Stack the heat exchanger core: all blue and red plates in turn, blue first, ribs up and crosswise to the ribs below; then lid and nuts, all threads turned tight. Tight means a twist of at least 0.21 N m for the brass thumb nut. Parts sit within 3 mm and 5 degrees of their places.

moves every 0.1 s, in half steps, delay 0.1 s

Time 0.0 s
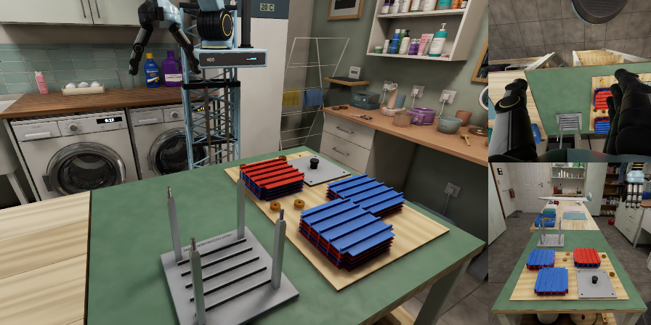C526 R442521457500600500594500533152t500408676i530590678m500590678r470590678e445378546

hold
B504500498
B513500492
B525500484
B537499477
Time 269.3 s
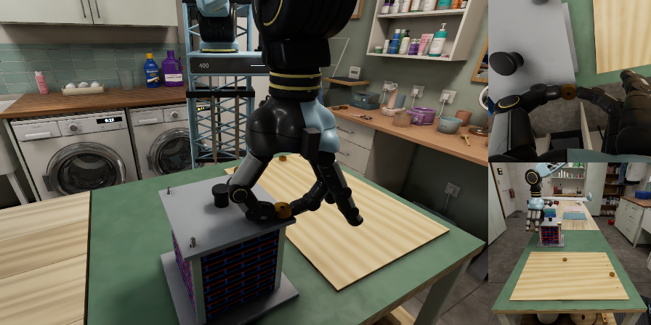C526 R515560328500600500599500513022t500475658i530597675m500520660r470603673e474439423

R498498499500592500500
R498498499500592500500e528490503
R498500499500592503500
R500500500500592503500
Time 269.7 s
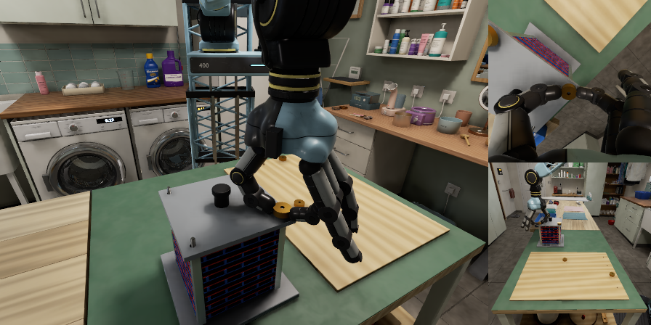C526 R515560328500600500584500446022t500475658i530595676m500520660r470603673e480436424

R500500500500592500500
R499498502500590500500
R499498502500590500500
R500500500499592502500
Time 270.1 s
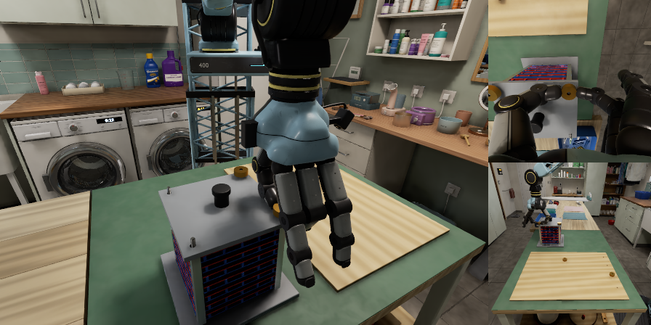C526 R515560328500600500530500405022t500475658i530595676m500520660r470603673e487435425

R499498502500592500500
R499498502500588500500e524496505
R500500500500560500500
R500500500500524500500
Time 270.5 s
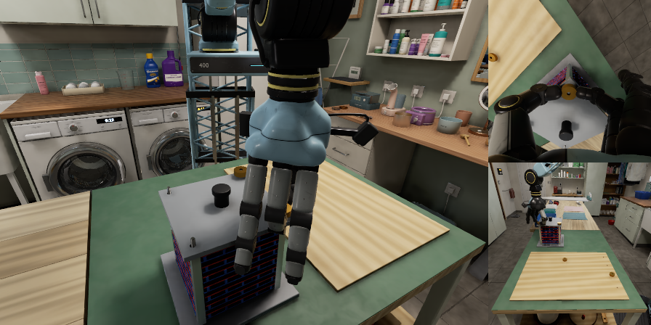C526 R515560328500600500465500406022t500475658i530595676m500520660r470603673e494434426

hold
hold
R500498500500494500500t500503499m500494498r500503498
R500500500500488500500t500501500m500499500r500501500
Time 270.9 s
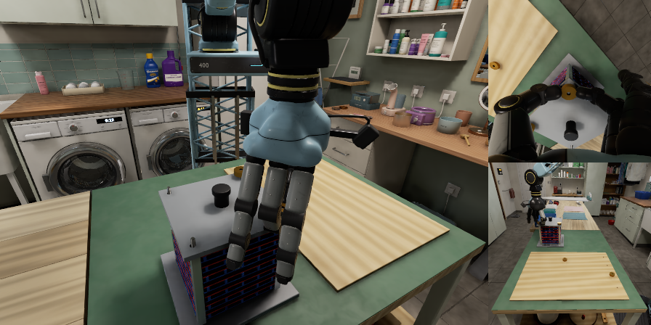C526 R515560328500600500460500408022t500475658i530595676m500520660r470603673e495434427

R502500501500472500500t500499500m500501500
R502500501500454500500
R500500500500432500500t500499500r500500501
R499500502500414500500t500498500m500501500r500498501
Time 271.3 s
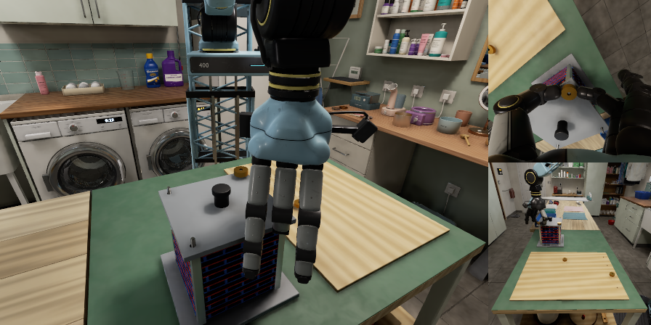C526 R515560328500600500487500401025t500474658i530595676m500522660r470603673e493434426

R499500502500408500500t500495500i500504498m500505500r500502499
R500500500500408500500t500495500i500514493m500506500r500509494
R502500501500406500500t500497500i500517491m500506500r500517489
R500500500500406500500t500501500i500520488m500502500r500512492
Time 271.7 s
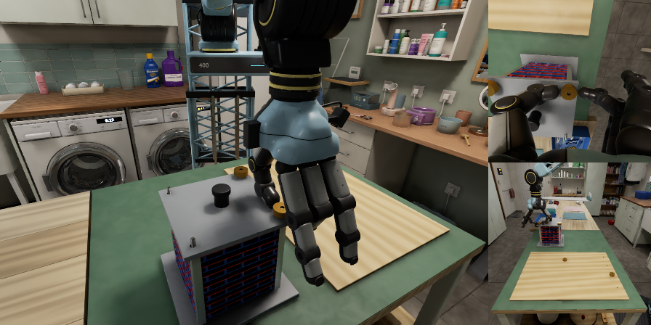C526 R515560328500600500553500415034t500470658i530603672m500527660r470606671e486435425

R499500502500408500500i500516489r500513490
R499500502500408500500t500501500i500511491
R500500500500410500500i500506495r500508493
R500500500501412498500
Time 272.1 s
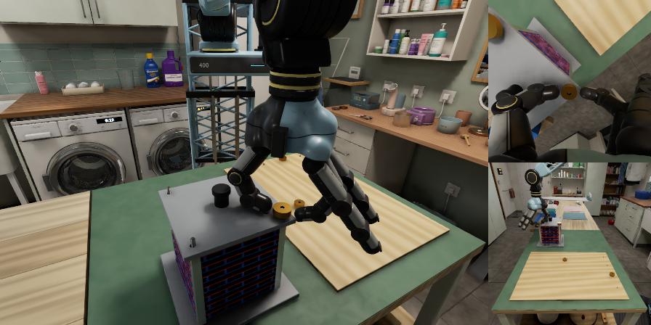C526 R515560328500600500596500471034t500471658i530622660m500528660r470621660e479436424

R499500502501412498500i500502498
R499500502500410500500
R500500500500410500500
R502500501500412500500i500504497e468518493
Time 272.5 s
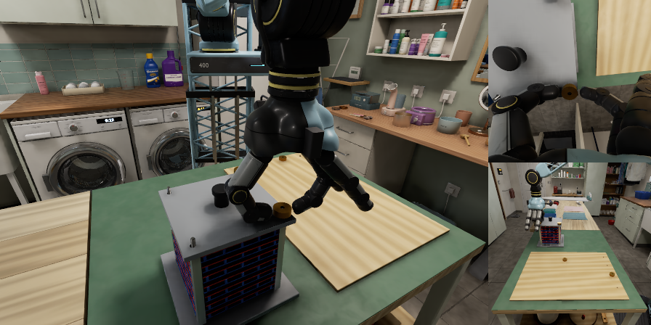C526 R515560328500600500593500538034t500471658i530622660m500528660r470624657e473439423

R499500502500412500500
R497498500498412499500i500503497
R500500500501414498500
R502502501501442498500
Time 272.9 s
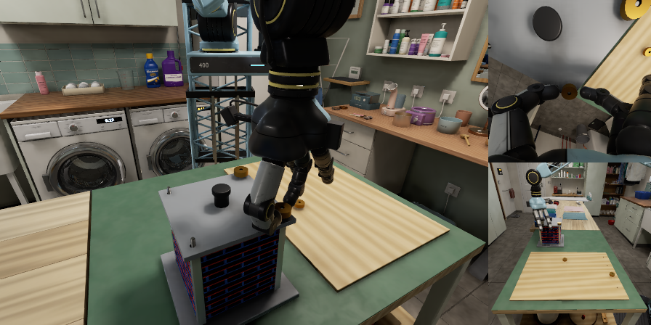C526 R515560328500600500549500587034t500470658i530625656m500528660r470624657e466442422

R500502500500478500500
Rm500499500
hold
Rt500501500m500499500
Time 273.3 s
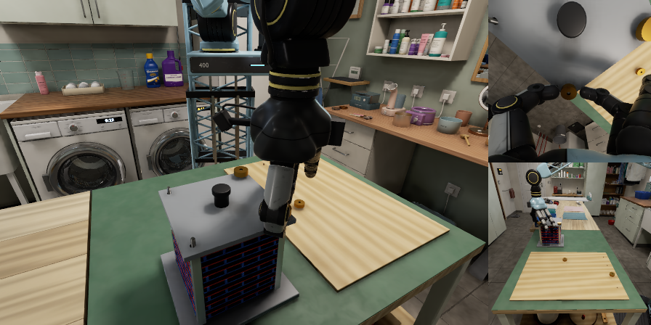C526 R515560329500600500532500595033t500470658i530625656m500527660r470624657e464444421

Rt500504500m500496500
Rt500505500m500495500
Rm500495500
Rt500500501m500495500
Rt500498500m500495500
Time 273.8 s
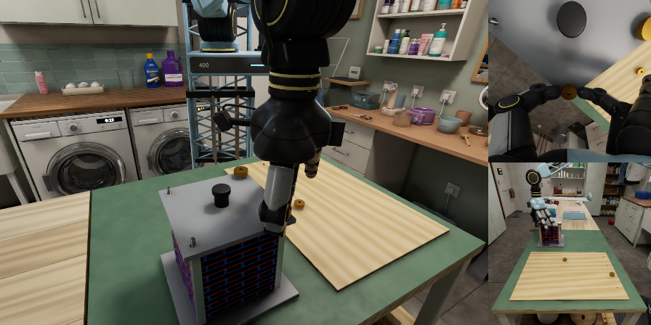C526 R515560329500600500533500595026t500474658i530625656m500523660r470624657e465444421

Rt500500499i500499501m500497499
Rt500503498i500494505m500495497r500495504
R498500499500502500500t500506497i500493506m500492495r500493506
R500500500500524500500i500492506r500492506
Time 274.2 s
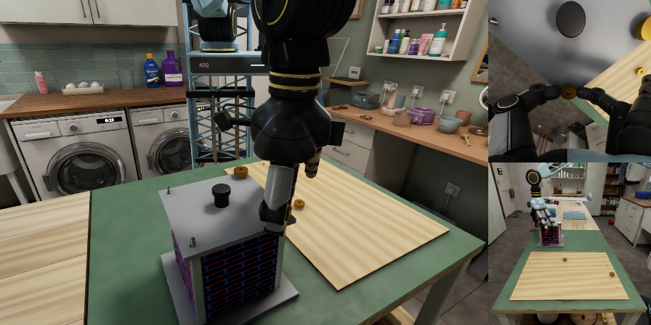C526 R515560329500600500533500595024t500473658i530623658m500521660r470623658e465444421

R501498498500554500500t500506498i500492506m500491496r500492506
R501498498500576500500i500492506r500492506
R500498500500586500500t500506498i500492505r500492505
R500498500500588500500i500492505r500492505
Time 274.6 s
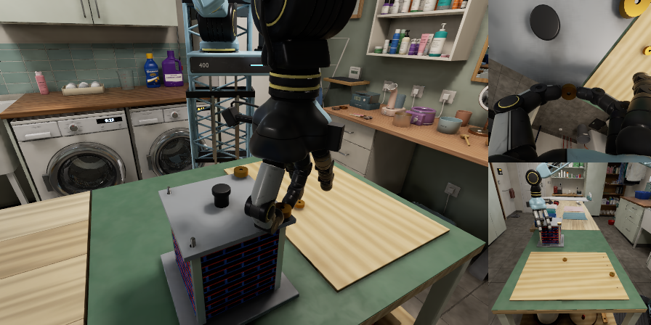C526 R515560328500600500557500582022t500475657i530615665m500520660r470615665e468442422

R500498500500588500500i500492505r500492505
R500498500500588500500i500492505r500492505
R500500500502588501500i500492505r500492505e525492504
R500498500502590501500i500492504r500493503
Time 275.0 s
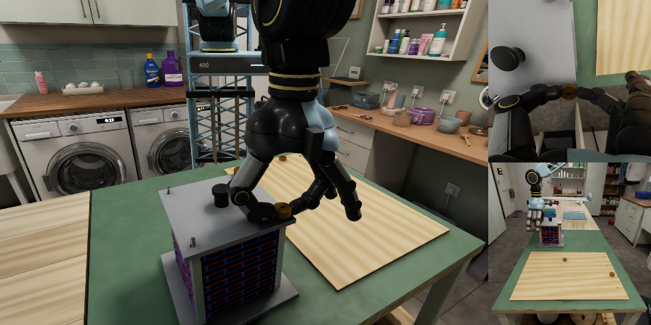C526 R515560328501600500598500521022t500475657i530604672m500520660r470604672e474438423

R498498499500592500500
R498498499499592502500
R500498500499592502500i500498501r500498501
R500500500500592500500
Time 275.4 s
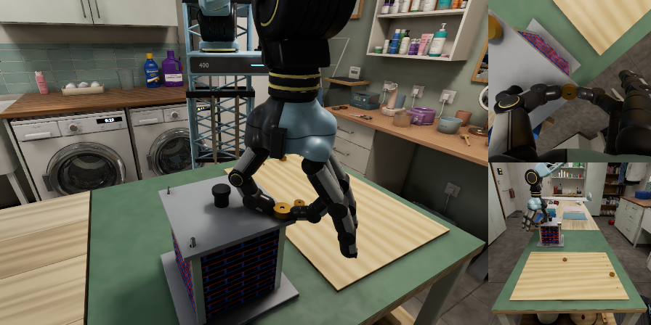C526 R515560328500600500592500461022t500475657i530596676m500520660r470596675e480436424

R498498499500590500500
R498498499502590501500
R500498500502592501500
R500498500500592500500
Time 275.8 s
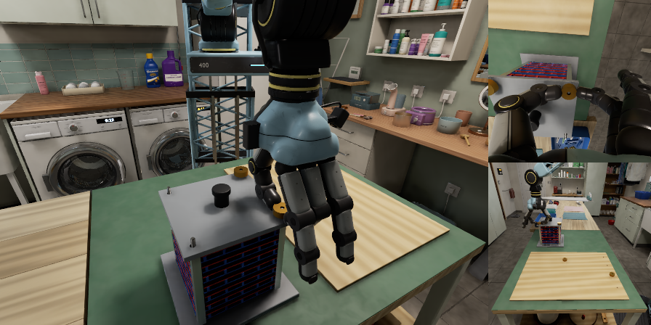C526 R515560328500600500546500411022t500475657i530595676m500520660r470595676e487435425

R500498500500592500500
R499498502500590500500
R500498500499560502500
R500498500499522502500
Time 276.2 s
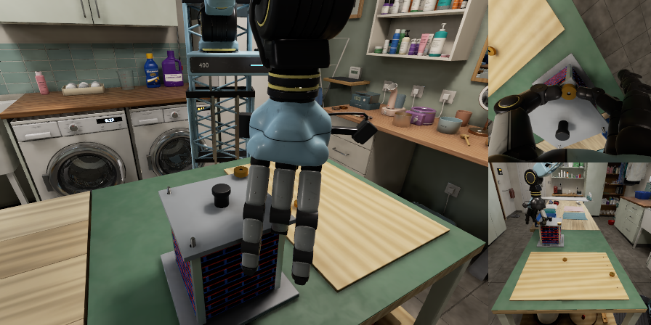C526 R515560328501600500470500405022t500475658i530595676m500520660r470595676e494434426

hold
hold
R500498500500494500500t500503499m500494498
R500498500500488500500t500501500m500499500
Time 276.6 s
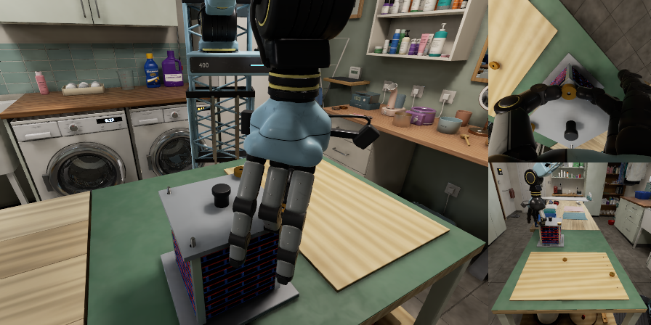C526 R515560328500600500460500408022t500475658i530595676m500520660r470595676e496434427

R500500500500472500500t500499500m500501500
R500500500501454498500
R500500500501432498500t500499499m500501499e468506493
R499500502500416500500t500499500
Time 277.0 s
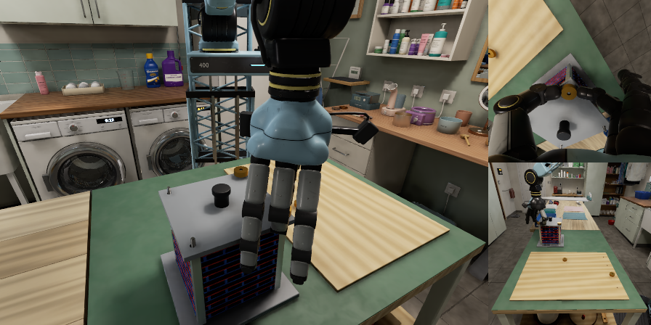C526 R515560328500600500480500402025t500474658i530595676m500522660r470595676e493434426

R499500502500408500500t500496500m500504500
R500500500500406500500t500495500m500505500
R500500500500406500500t500497500i500505497r500505497
R500500500500410500500t500499500i500517491m500502500r500516491
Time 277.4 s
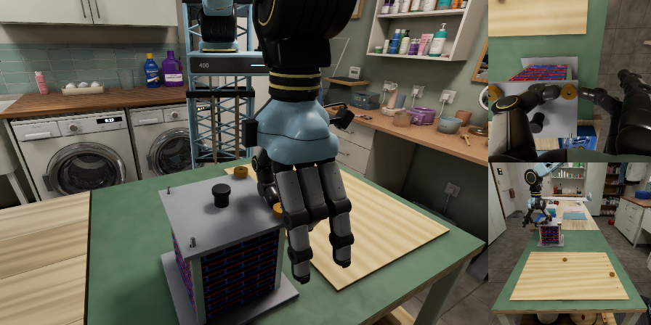C526 R515560328500600500546500411031t500471658i530595676m500525660r470595676e486435425

R502500501500412500500t500501500i500517491r500517491
R499500502500410500500i500516490r500516490
R499500502501410498500i500512491r500514490
R499500502501412498500i500510492r500512491
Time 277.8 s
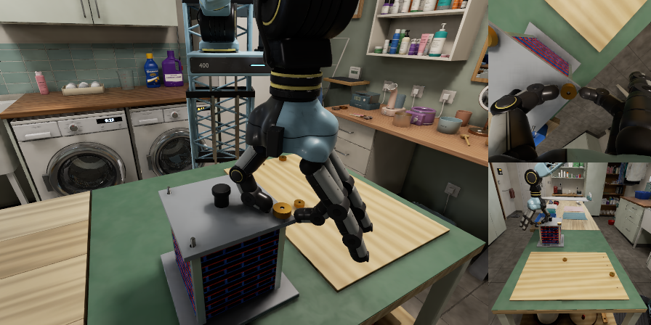C526 R515560328500600500592500461034t500470658i530613667m500527660r470612667e480436424

R500500500500412500500i500508493
R502500501500410500500r500504497e466514495
R499500502500410500500
R497500500500412500500
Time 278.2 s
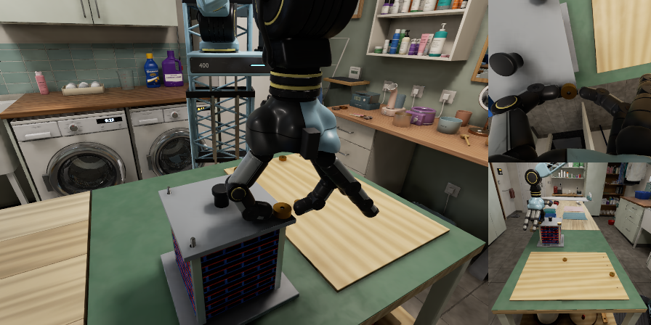C526 R515560328500600500598500519033t500470658i530622659m500527660r470624658e473439423

R500500500501412498500r500501499
R502500501500412497500
R497500500498412499500
R499500502500438500500
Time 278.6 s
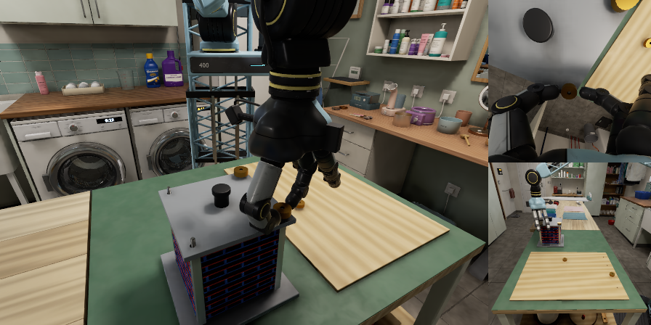C526 R515560328500600500557500582033t500470658i530624657m500527660r470623658e467442422

R502500501500474500500
R503500500500496500500
hold
Rm500499500
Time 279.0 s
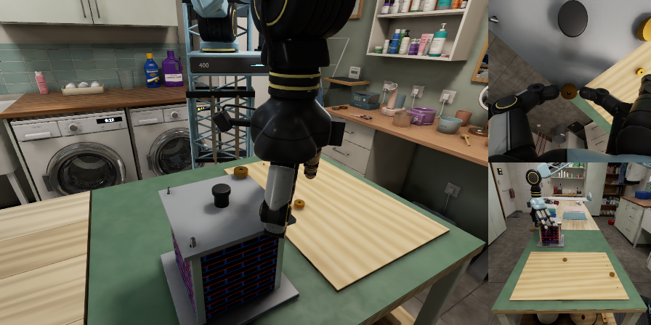C526 R515560328500600500532500595033t500470658i530624657m500527660r470623658e464444421

Rt500504500m500496500
Rt500505500m500495500
Rm500495500
Rt500503500m500495500
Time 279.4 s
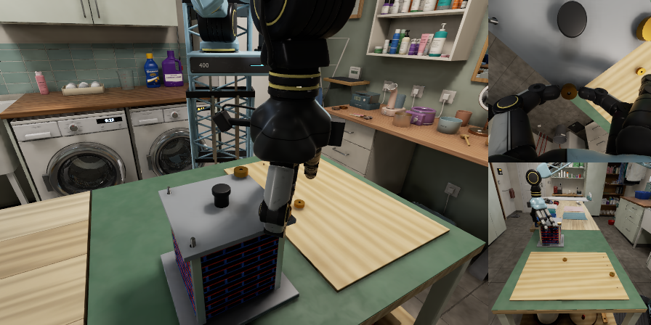C526 R515560328500600500532500595029t500472658i530624657m500525660r470623658e465444421

Rt500498500m500495500
Rt500503498i500499501m500493497r500500499
Rt500510495i500494505m500483491r500497502
Rt500517491i500493506m500475484r500494505
R498498499500522500500i500492506m500475484r500494505
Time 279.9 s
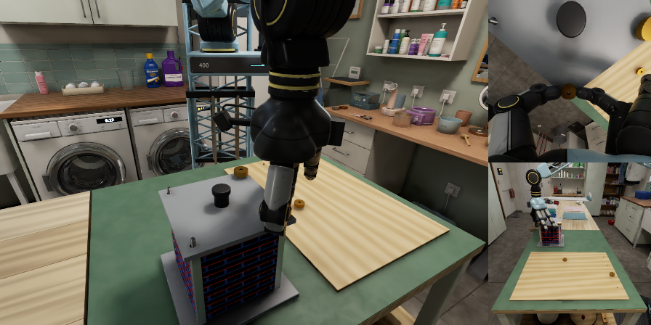C526 R515560329500600500532500595022t500475657i530623659m500520660r470619662e465444421

R500498500500552500500t500517492i500492506m500473484r500495504
R500498500500574500500i500492506r500495503
R500498500500584500500i500492505r500496503
R500498500500588500500i500492505r500497502e520488503
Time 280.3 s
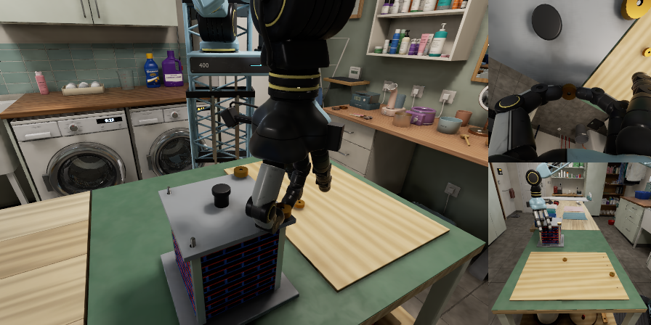C526 R515560328500600500562500579020t500476657i530613666m500519659r470611668e467442422

R500498500500590500500i500492505r500496503
R500498500502590501500i500492505r500498501
R500498500500590503500i500492504
R500498500499582502500
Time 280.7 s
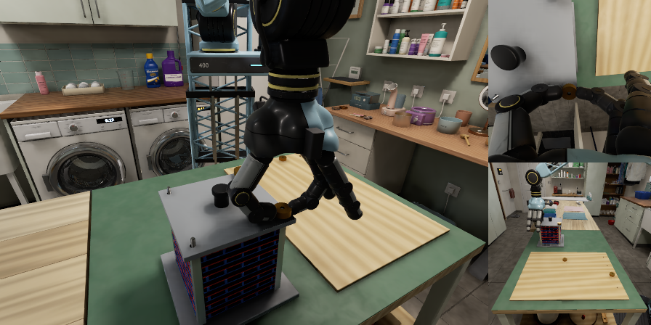C526 R515560328501600500597499522020t500476657i530603673m500520659r470607671e473439423

R500498500500560500500i500496502r500497502
R500498500500542500500i500496502r500496502
R500498500500536500500
R500498500500536500500
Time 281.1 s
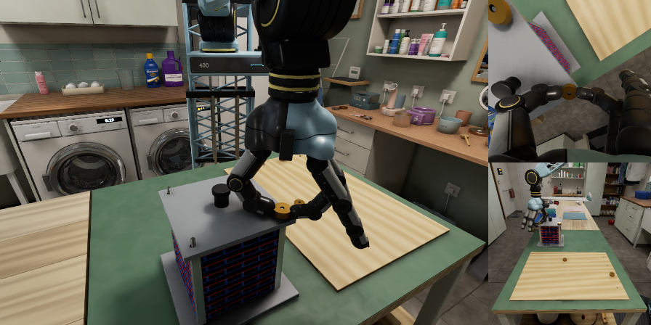C526 R515560328500600500597500475020t500476657i530596676m500520659r470605672e478437424

R500498500500536500500t500517491r500497502
R500498500500532500500r500496502
R500498500500522500500
R500500500500498500500
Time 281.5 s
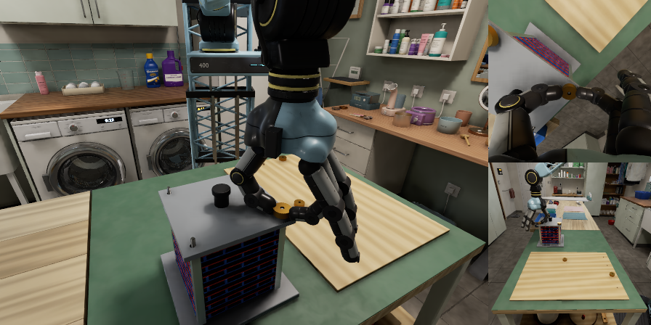C526 R515560328501600500587499451020t500476657i530594677m500520659r470601674e480436424

R500500500500492500500r500498501
hold
hold
hold
Rt500515492m500475485r500499500
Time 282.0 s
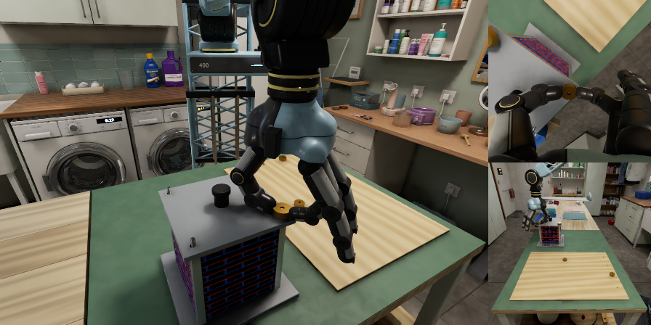C526 R515560328501600500588499453020t500476657i530594677m500520659r470598676e480436424

R500500500t500507497m500488495
Rt500499500m500499500r500501500
Rm500499500r500501500
R500498500m500500499
R499492502t500500499
R499472502t500499499m500501499
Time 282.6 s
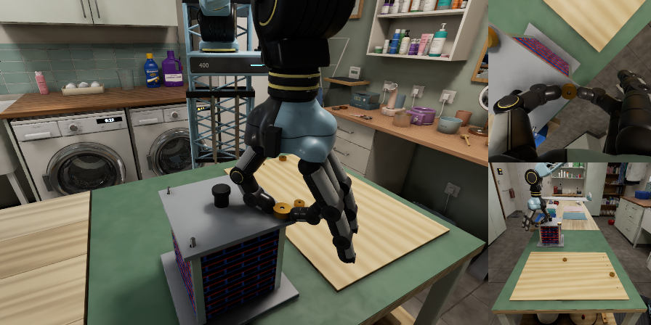C526 R515560328501600500588499452024t500474658i530594677m500522660r470598676e480436424

R501452506t500494500i500506497m500506499r500505497
R512436531t500493501i500517491m500508500r500514491
R524434561500498500500t500495501i500523486r500520487
R537452593500496500500i500520486
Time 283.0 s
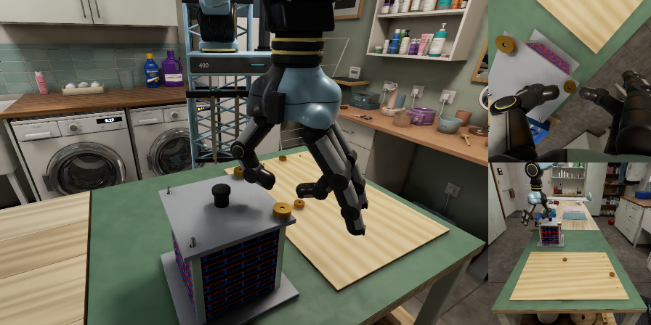C526 R516551331501600500588499452033t500470657i530601673m500526659r470603673e480429428

R545482614502494501500i500513490r500513490
R547506623502492501500i500508494r500508493
R547520623502492501500i500505496r500506495
R545536619502492501500
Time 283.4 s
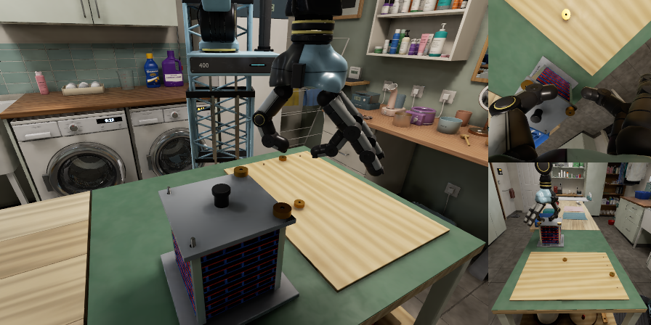C526 R527547357500600499590499457038t500468658i530623658m500530660r470622659e482411439

R543554612503490500500
R537576598503492500500
R532592584502494501500
R525608566502494501500
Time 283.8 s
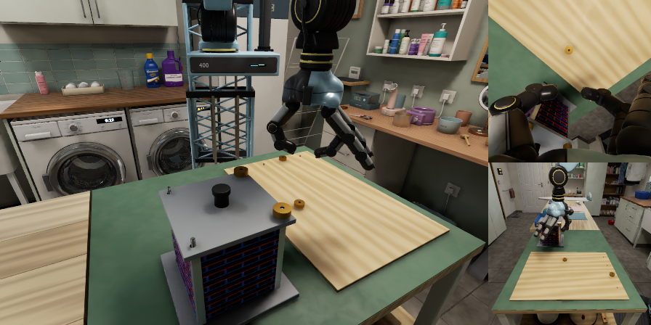C526 R535560380500600500592500462038t500468658i530624657m500530660r470624657e489406445

R517616548
R510608527
R505590514
R502566507
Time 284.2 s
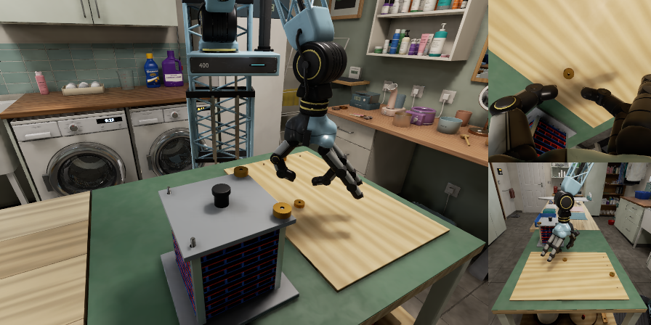C526 R539582389499600501593501464038t500468658i530624657m500530660r470624657e498416438

R500544503
R497520500
R499506502
R500500500
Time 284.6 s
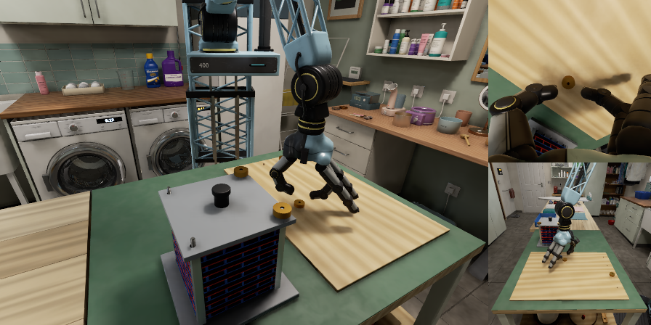C526 R539592389499600500593501464038t500468658i530624657m500530660r470624657e501423434

hold
hold
R499512502
R499524502
R499530502
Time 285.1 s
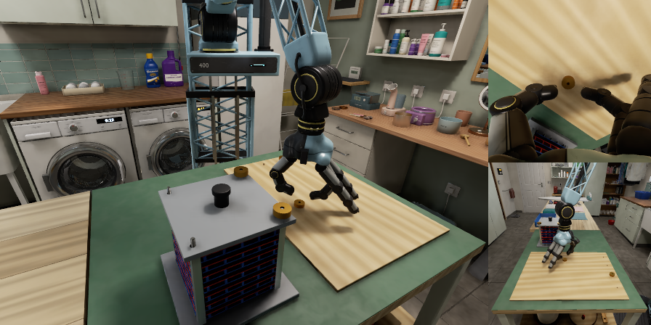C526 R539593389500600500593500464038t500468658i530624657m500530660r470624657e502424434

R499530502
R499526502
R500520500498500499500
R500512500
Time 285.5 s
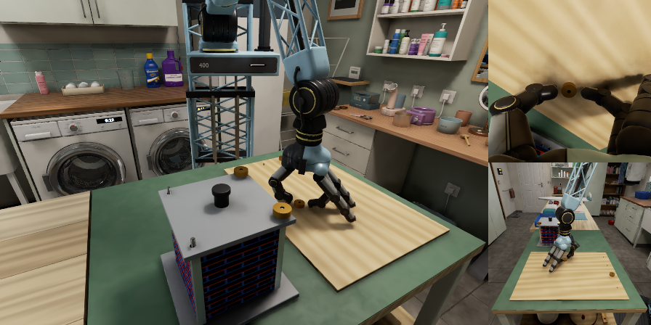C526 R539600390500600500593501464038t500468658i530624657m500530660r470624657e503428431

hold
Rm500500501
hold
Rt500502500m500499501
Rt500505500m500496500
R498504499m500495500
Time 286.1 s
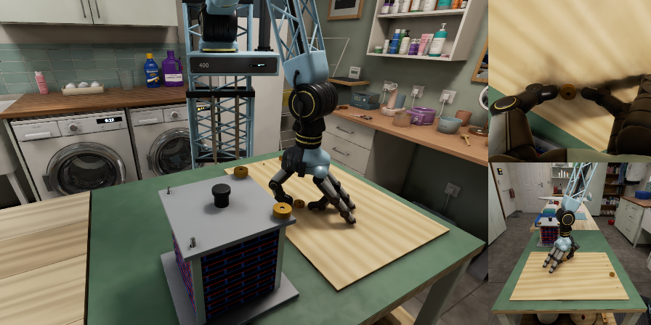C526 R539601390500600500593500464037t500469658i530624657m500529660r470624657e504429431

R498502499t500504500
Rm500496501
Rt500502501m500496501
Rt500503500m500496500
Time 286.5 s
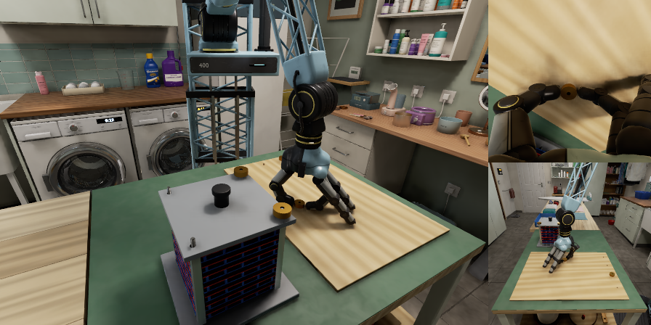C526 R539601390500600500593500464029t500473658i530624657m500525659r470624657e504429431

Rt500504500m500495500
Rt500499500m500499500
Rt500500499i500499501m500497499r500499501
Rt500503498i500494505m500494497r500493506
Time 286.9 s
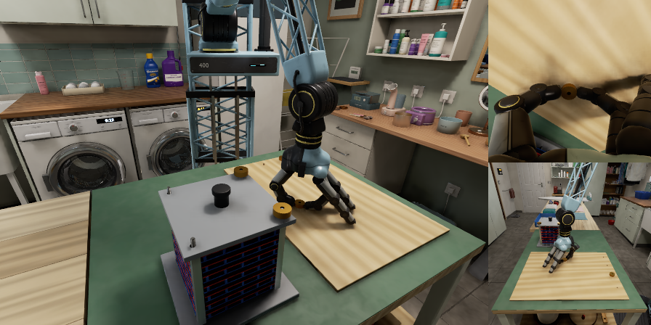C526 R539601389500600500593500464024t500474658i530624657m500521660r470624657e504429431

Rt500505498i500493506m500492496
R499500502i500492506m500493497r500492506
R499498502t500505498i500492506m500492497r500492506
R499496502i500492506r500492506
